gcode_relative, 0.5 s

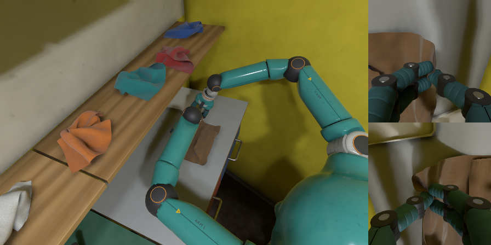R 688 -180 907, 39 12 -91, -88 -25 -41, 0, tips 0 -4 147, 12 7 148, -12 7 148. L 641 -9 911, 44 -3 -90, 87 26 41, 0, tips 0 7 147, 12 -4 147, -12 -5 148. Base. Camera 146 392 1659, 52 -47 -71, -72 -69 -7

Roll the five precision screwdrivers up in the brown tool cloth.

T1 G91 G1 X-6.3 Y-2.3 Z4.6 A0.3 B-0.8 C0.0 S0.0
T2 G91 G1 X-6.3 Y-2.7 Z5.2 A0.1 B-0.7 C0.0 S0.0
M100 (base) 0.4 -0.2 0.0
